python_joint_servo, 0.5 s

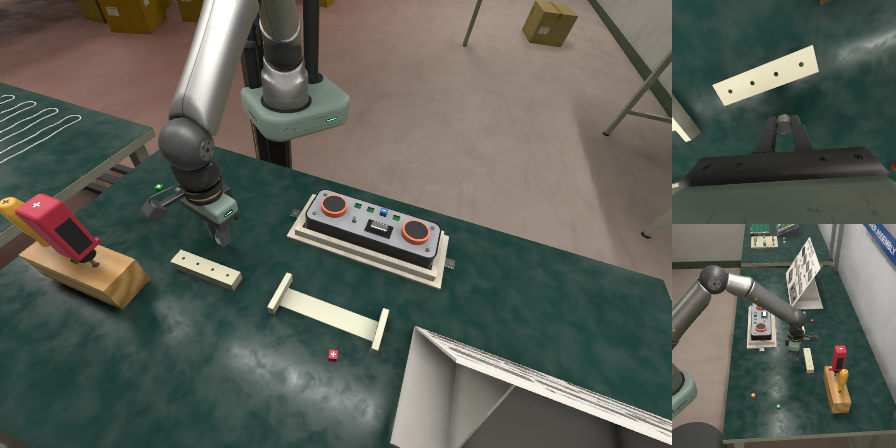R joints 26 42 -19 90 17 50 15, 485 -363 36, 1 0 -100, -92 -40 -1, 21. Torso joints 440. Base. Camera 933 -393 550, -53 38 -76, 52 85 6
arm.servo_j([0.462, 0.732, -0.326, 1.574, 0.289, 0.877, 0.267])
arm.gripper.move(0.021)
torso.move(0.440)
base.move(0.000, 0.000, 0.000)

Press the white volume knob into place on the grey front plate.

arm.servo_j([0.267, 0.617, -0.348, 1.613, 0.248, 0.957, 0.472])
arm.gripper.move(0.000)
